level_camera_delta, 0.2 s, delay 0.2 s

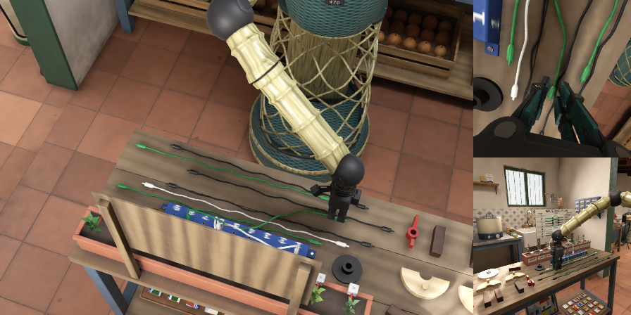R 286 1460 708, 4 100 -2, 32 0 95, 20. Base. Camera 2308, 0 85 52, 100 0 0

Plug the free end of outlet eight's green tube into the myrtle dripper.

R495529504500499501500 B500500500
